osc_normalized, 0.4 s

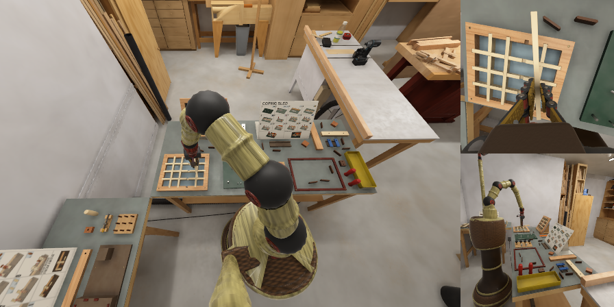R 527 310 970, 4 9 -99, 3 -100 -9, 11. Base. Camera 43 182 1887, 48 -11 -87, -22 -98 0

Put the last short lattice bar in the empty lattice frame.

[-0.114, 0.324, -0.198, 0.027, -0.003, -0.277, 1.00, 0.000, 0.000, 0.000]
